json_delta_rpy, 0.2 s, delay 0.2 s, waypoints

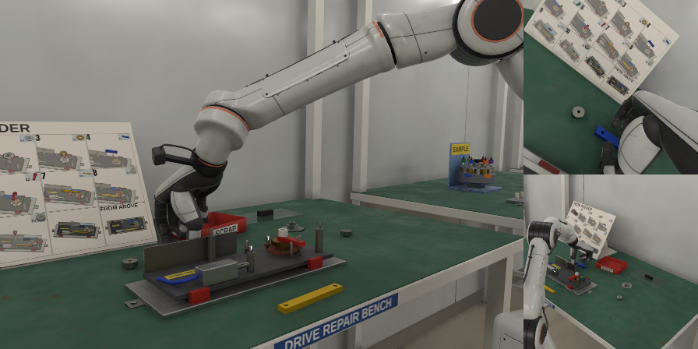R 522 614 9, 0 1 -100, 95 33 0, 19, tips 24 38 154, 24 96 157, 9 62 104, -14 58 92, -31 55 82. Camera -282 726 259, 94 -33 -12, -33 -94 0

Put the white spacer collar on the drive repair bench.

{"arm": {"position": {"x": -0.3, "y": 0.2, "z": 48.6}, "rotation": {"roll": 0.2, "pitch": 0.1, "yaw": 0.7}, "grip": 0.09, "thumb": {"thumb_x": 0.0, "thumb_y": 7.3, "thumb_z": -1.5}, "index": {"index_x": 1.3, "index_y": -6.2, "index_z": -2.4}, "middle": {"middle_x": -0.2, "middle_y": -0.6, "middle_z": -2.2}, "ring": {"ring_x": 0.0, "ring_y": -0.6, "ring_z": -0.8}, "little": {"little_x": 0.5, "little_y": 0.0, "little_z": -0.3}}}
